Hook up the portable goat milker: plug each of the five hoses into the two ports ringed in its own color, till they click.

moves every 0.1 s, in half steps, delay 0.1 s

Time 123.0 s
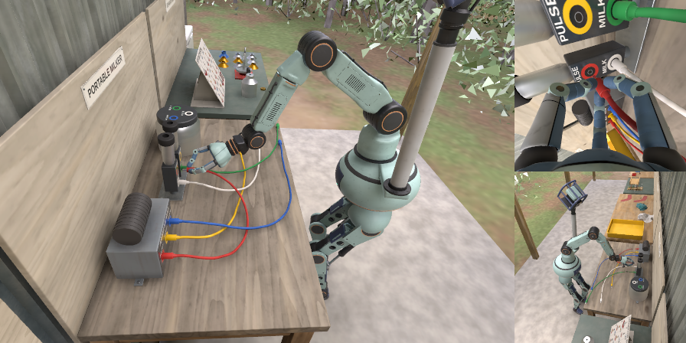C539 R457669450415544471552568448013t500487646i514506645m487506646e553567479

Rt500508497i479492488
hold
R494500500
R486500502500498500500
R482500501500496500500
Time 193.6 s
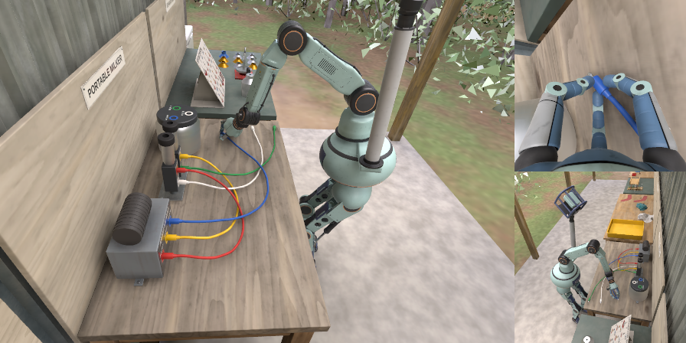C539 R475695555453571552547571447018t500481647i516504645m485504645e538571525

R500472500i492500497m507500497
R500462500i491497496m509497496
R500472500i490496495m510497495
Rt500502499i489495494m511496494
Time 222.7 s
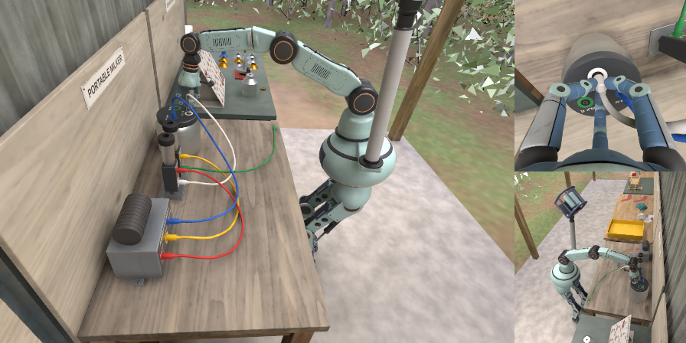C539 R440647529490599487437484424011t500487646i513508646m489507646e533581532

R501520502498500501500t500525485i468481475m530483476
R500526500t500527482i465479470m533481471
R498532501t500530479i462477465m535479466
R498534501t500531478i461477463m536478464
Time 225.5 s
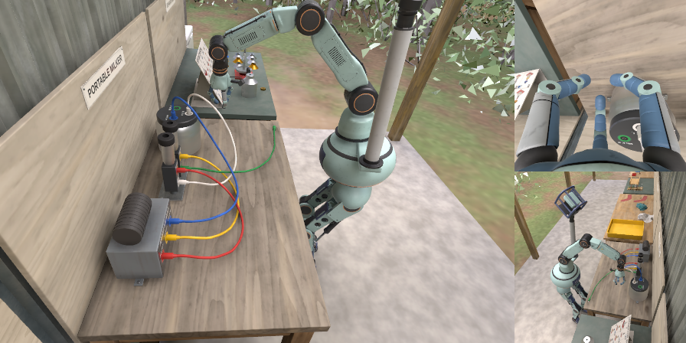C539 R474648547504598521436519426035t500475647i522513647m478513647e552554530

R611534525543476484500t500502499i497499499m502498499
R611532525539472485500t500506498i493496497m507496497
R613536525535470484500t500501500i499500500m501500500
R611540525531468485500t500504499i495497498m505497498
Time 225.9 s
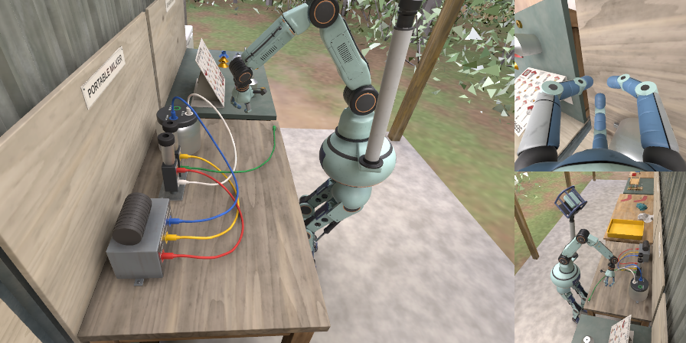C539 R502656555507583555455551427022t500480645i516510645m484509645e560546525

R611544525524464483500t500499501i501500501m499501501
R607548526518464483500t500504499i496497499m505497499
R603558527512468482500t500497501i504502502m496502502
R595566530507472479500t500497501
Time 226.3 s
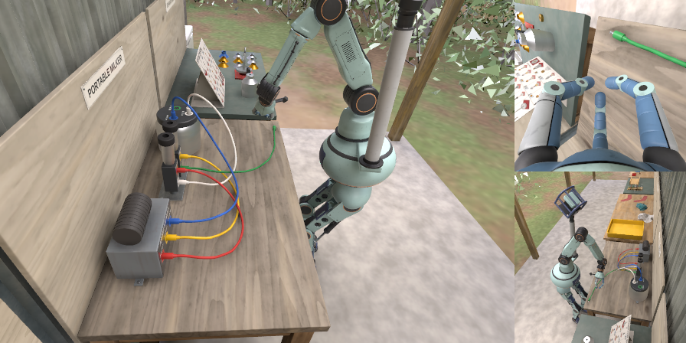C539 R525666561499572569481568429018t500482645i514508644m486508644e565543524

R571570532503482481500
R547570535500492484500
R525560530499498488500
R510548522
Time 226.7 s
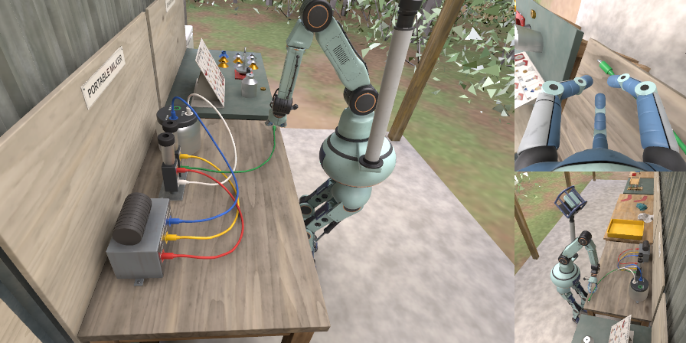C539 R539681569500571570498570429026t500479646i518510646m482510646e556550526

R501528512499502498500
R499512504500502500500
R501502502
hold
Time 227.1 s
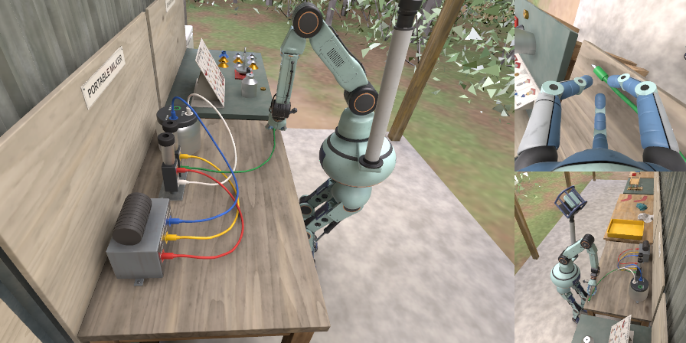C539 R539686571502571570499570429027t500479646i518511646m482510646e550556529

hold
hold
R498508509
R497516519
R498518523
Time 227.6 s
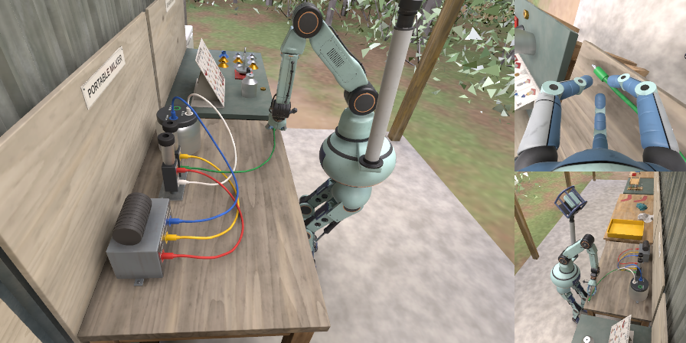C539 R539687572502571570498570429027t500479646i518511646m482510646e549556529

R498518523
R500522523
R502524520
R502522514
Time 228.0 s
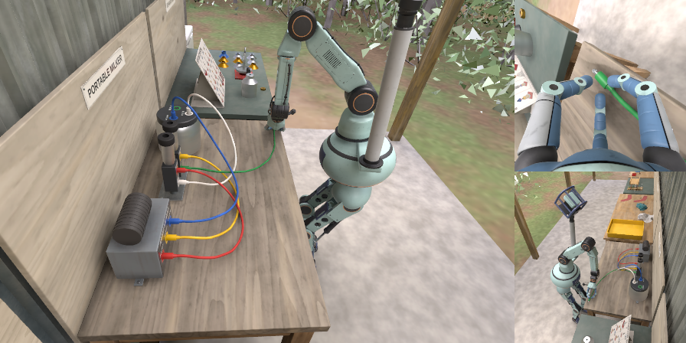C539 R539691577502571570498570429027t500479646i518511646m482510646e546560533

R500516506
R501510502
hold
Ri500503502m499504502
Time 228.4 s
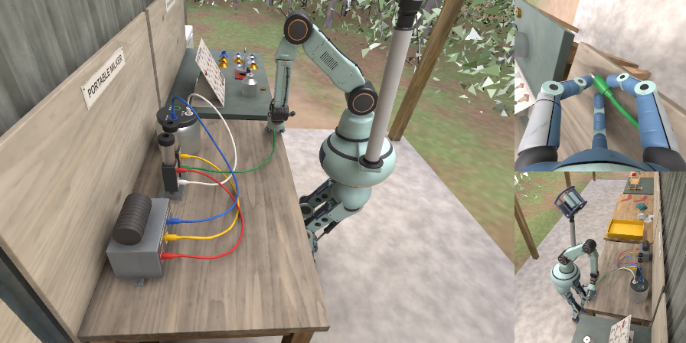C539 R539694579501571570498570429025t500479646i518508645m482508645e544563535

Ri501504502
Rt500504500i497502502m503502502
R499510502i496501501m504501501
R499516502t500505500i496500501m504501501
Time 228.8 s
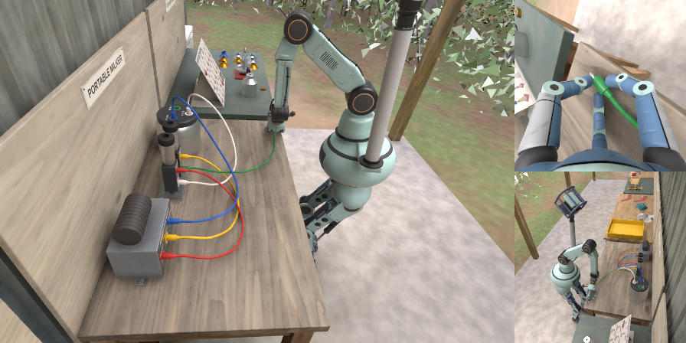C539 R539694579501571570498570429021t500480646i517507646m483507646e544563535

Rt500501500i499503501m500504501
Rt500504498i495502499m505502499
R501500504t500509496i490500496m510500496
R501486504t500512495i486498494m513498494
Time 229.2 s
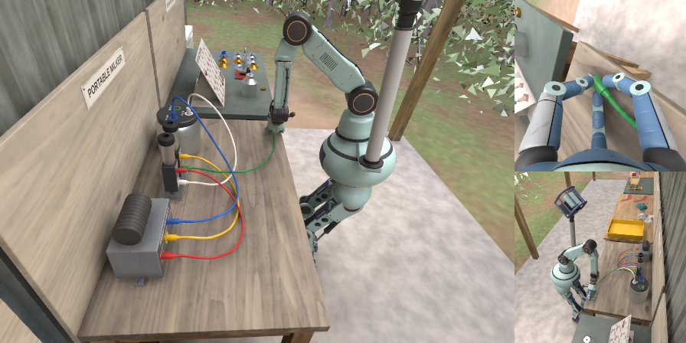C539 R539695578501571571498571429018t500481647i515504646m485504645e543564535

R501472502t500510496i487496494m513496494
R500462500t500505498i486494493m513494493
R500474500t500503498i486494492m514494492
R500490500
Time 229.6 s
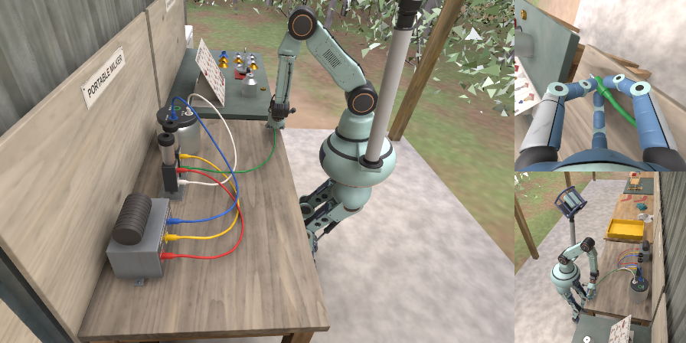C539 R539689579501571570498570429013t500487645i514505646m486505645e547559535

hold
Ri486496493m514495493
Rt500504499
R500498500500502500500i485496492m515495492
R498482499501502502500t500507497i481494489m519493489
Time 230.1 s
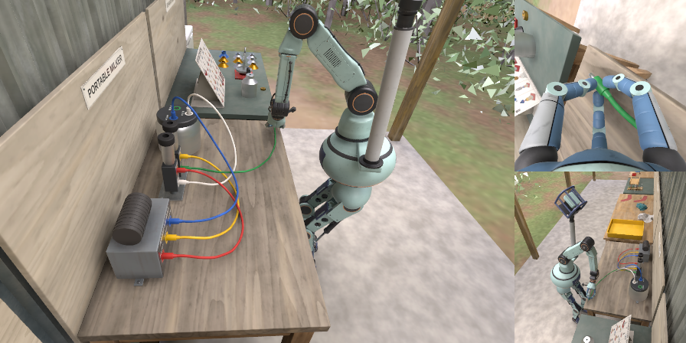C539 R539689579502571570498570429013t500486644i514504645m486505645e548558535

R491460496500502506500t500508496
R470442490499508513500
R446434484499516519500t500507497i480494489m520493489
R428434479496522522500
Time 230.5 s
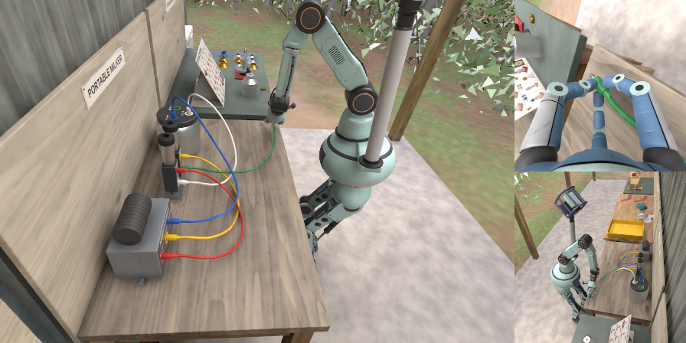C539 R536681578500571570492570429013t500487644i514504645m486505645e554552533

R418438475490526524500t500506497
R416444474486528523500
R414446474482530524500m520492488
R414448474478528525500i479494488
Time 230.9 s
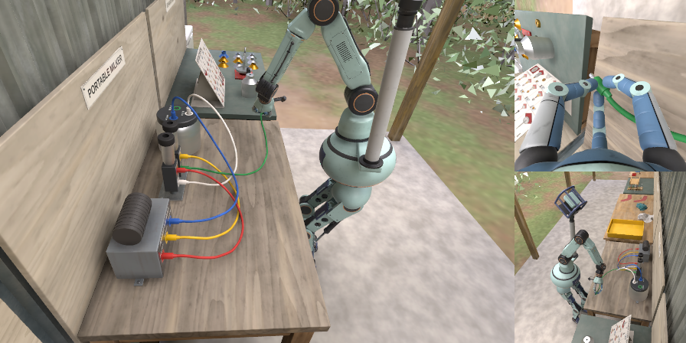C539 R519667572501576565468562428012t500487644i514504645m486505645e562545530

R416450475475526523500t500505498
R416452475473526524500i479495488
R416452475471524523500
R416454475467520524500
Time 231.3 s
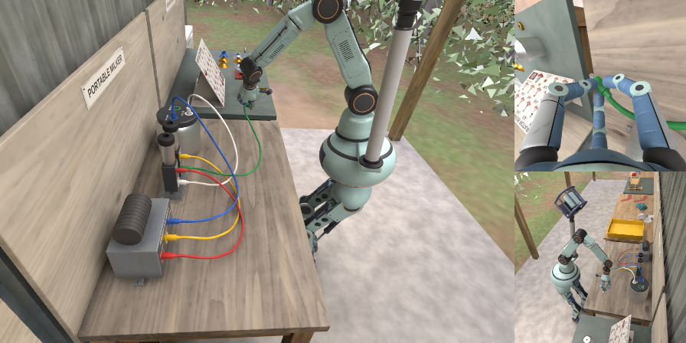C539 R501656566499587550444541428012t500487644i514504645m486505645e565543531

R416454475465520524500m520493488
R417456477467518524500i478496488
R414456476465514524500
R416458475463512525500i479496489
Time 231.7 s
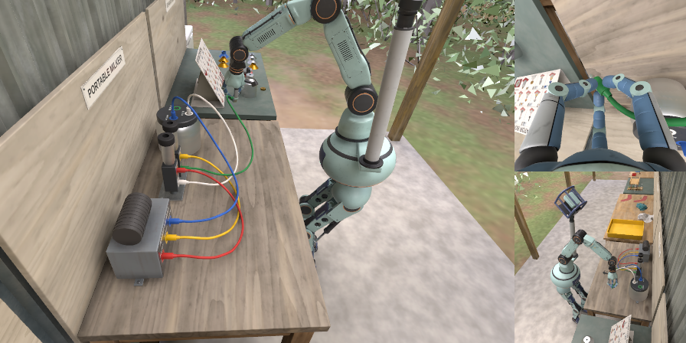C539 R483646559489595528428512431012t500487644i514504645m486505645e564544533

R416458475463510525500t500504498i479497489
R416462475463508525500
R414464476463504525500
R413466477463504525500i478497488
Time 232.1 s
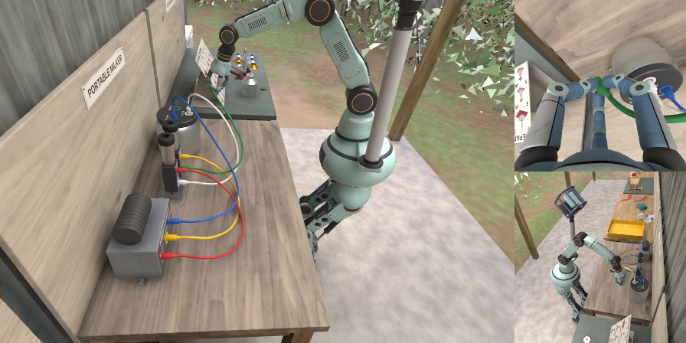C539 R464637553474596503424481438012t500487644i514504645m487505645e560547536

R412472475464502527500
R410482473464500527500
R407492472466500526500i478498488
R411512473472500520500t500504499m520492487
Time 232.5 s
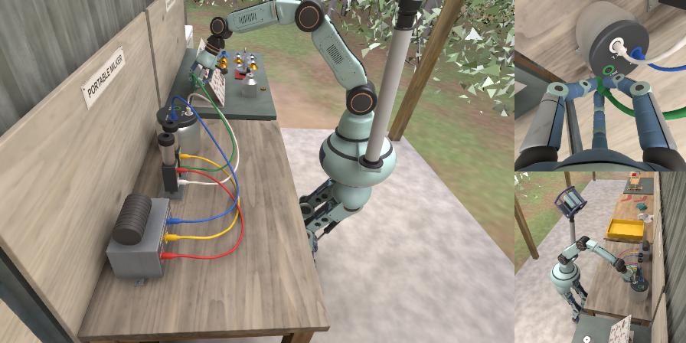C539 R444630546457588478429452448012t500487644i514504645m487506645e553554540

R423532476480498516500
R450548485486498510500i477498488m520492488
R479552493m519493489
R495538497
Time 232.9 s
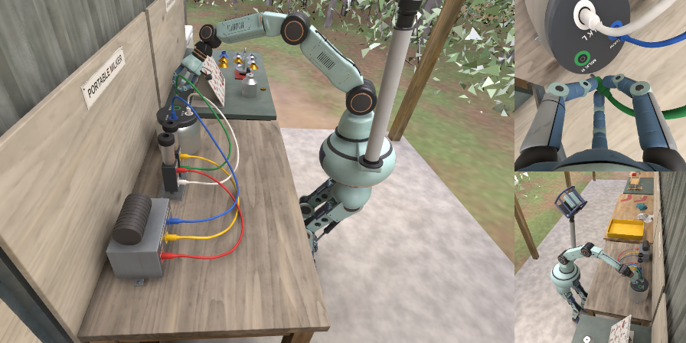C539 R427635541448578465436437456012t500487645i514504645m487505645e543567543

R501520498
Ri477499487m520493488
hold
hold
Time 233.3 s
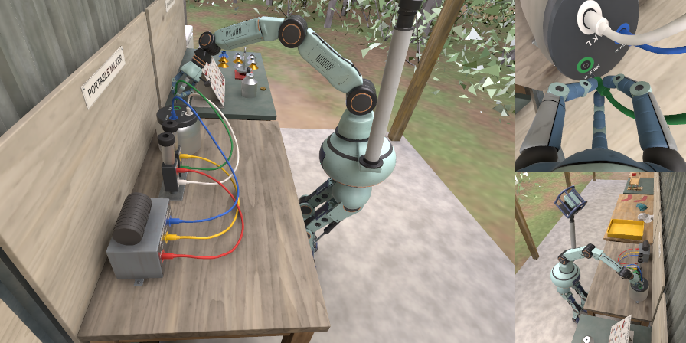C539 R427640540447577464437436456012t500487645i514504645m487505645e541569543

R500510500497500497500
R499518498496500493500
R499522498495500491500i476499487
R501520498496500493500
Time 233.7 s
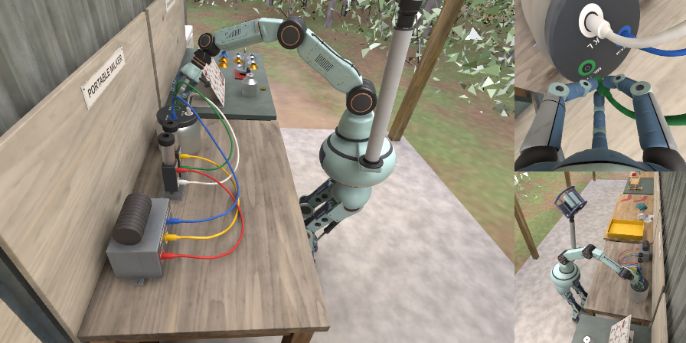C539 R427642540449578463435437457012t500487645i514505645m487506645e540571544

R500518500
R500514500498500499500
R496512499
R494510500
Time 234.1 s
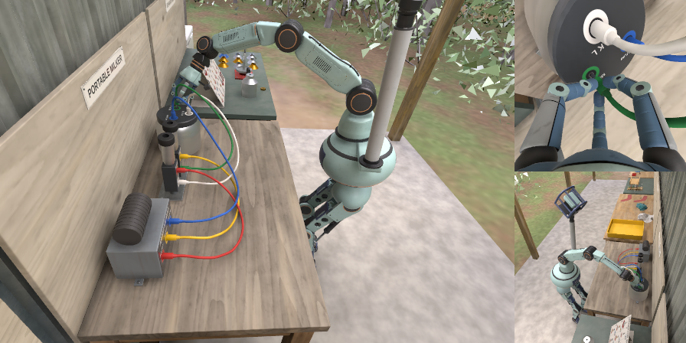C539 R427646540452579461433439458012t500487645i514505645m486506645e539574544

R498510501
R502508499
hold
Ri477498488
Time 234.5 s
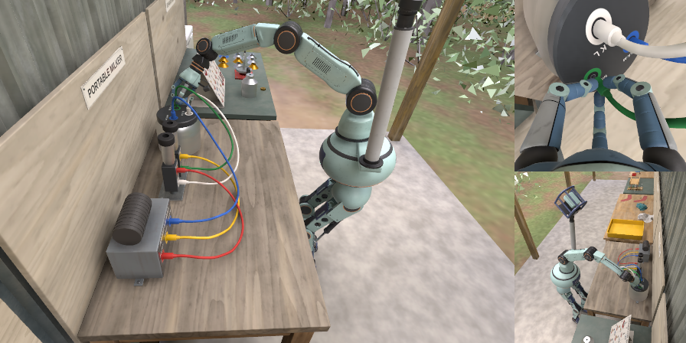C539 R427648540452579461433438459012t500488645i514505645m486506645e538575545

Rt500502499
hold
hold
R501500502
R501498504
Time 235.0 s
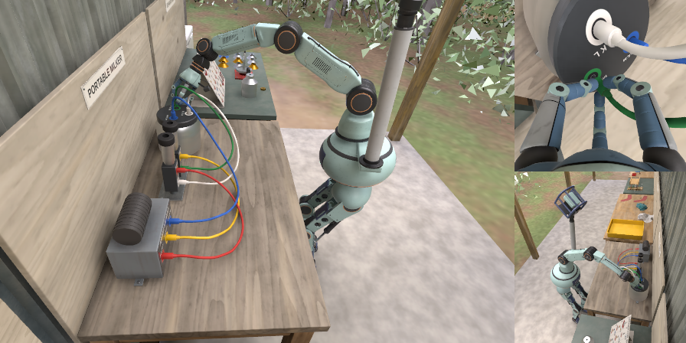C539 R427648540452578461433438459012t500488645i514505645m486506645e538575545

R502498501
R504498499m521492487
R503500497
hold
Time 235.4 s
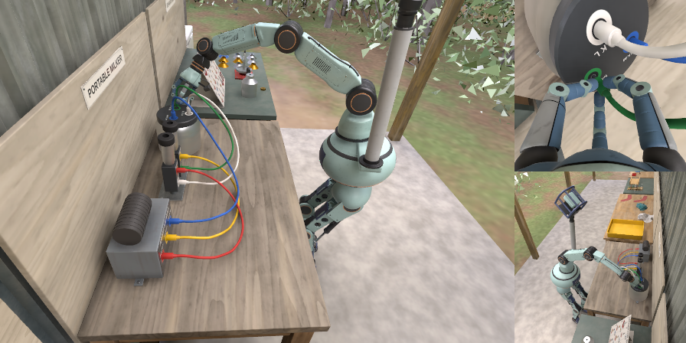C539 R427647540452579461433438459012t500488645i514505645m486506645e538574545

R501500496
R499500496
R497502497
R497502497
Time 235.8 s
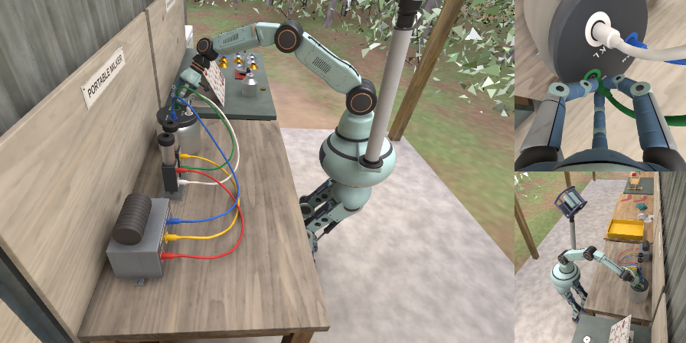C539 R427647539452579461433438459012t500488644i514505645m486506645e538574544

R496502499
hold
R496502501
R497500503m522492487
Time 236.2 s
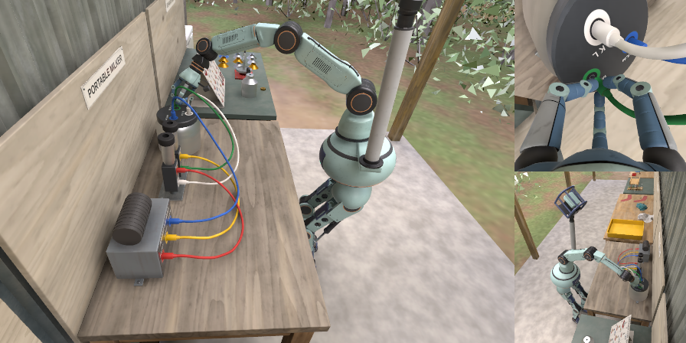C539 R426647539452579461433439458012t500488644i514505645m486506645e538575544

R499500504
R499502504
R501504502
R501506498
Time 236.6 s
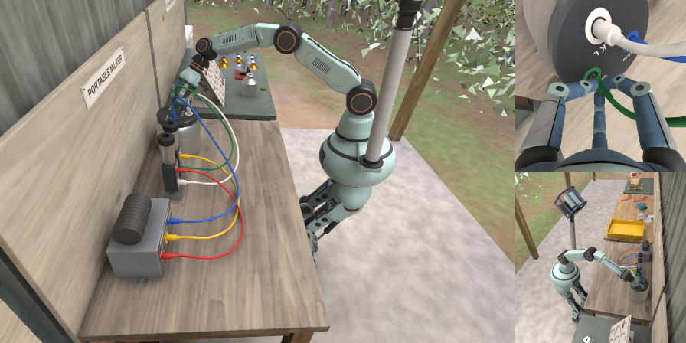C539 R426647540452579461433439458012t500488644i514505645m486506645e538575545

hold
hold
R500504500
hold
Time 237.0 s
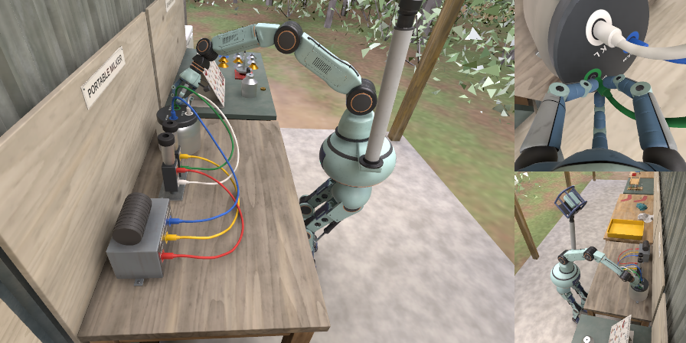C539 R427648540452579461433438459012t500488644i514505645m486506645e538575545

hold
R500508500
R500514500
R500516500
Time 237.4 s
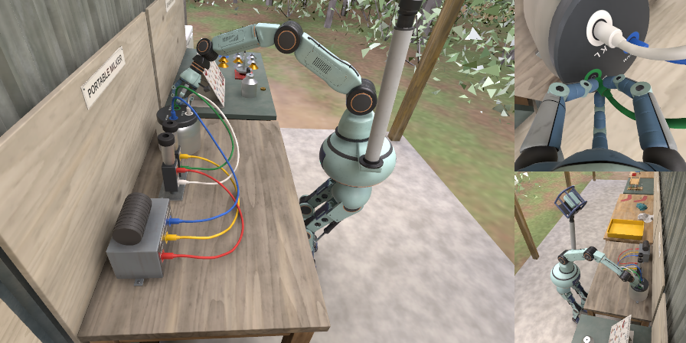C539 R427648540452578461433438459012t500488644i514505645m486507645e538575545

R498516499
R498516499
hold
hold
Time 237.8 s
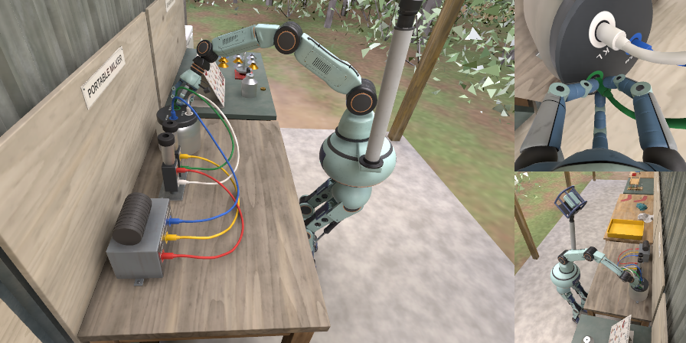C539 R427649540451578461433438459012t500489644i514506645m487507645e538575545

R500508500
hold
R500508500
R501508498
R499508498
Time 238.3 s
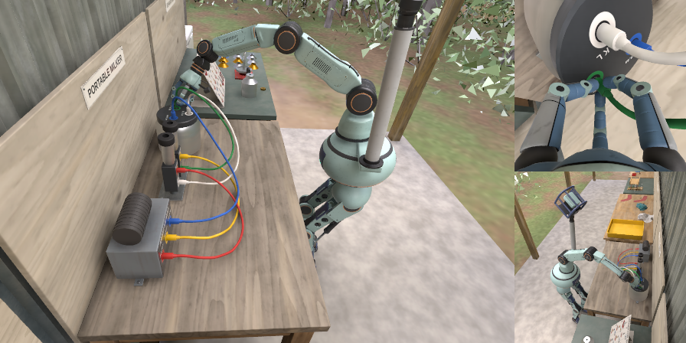C539 R427649540451578461433438459012t500489644i514506645m487507645e538575545

R497508497i477498488
R496508499
hold
R498510501
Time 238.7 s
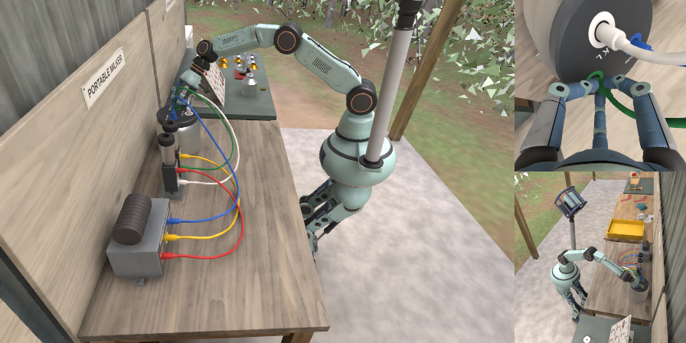C539 R427649540452578461433438459012t500489644i514506645m486507645e538576545

R500510500
hold
hold
hold
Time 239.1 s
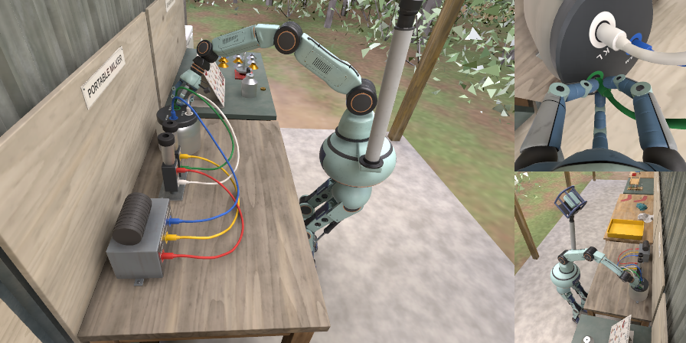C539 R427649540452578461433438459012t500489644i514506645m486507645e538575545

R499504498506506492500i482496491m517492490
R499502496511512487500t500501500i492499497m507497497
R499500496512514484500t500499500i501501500m499500500
R499500496512514482500t500497500i502502500m498501500
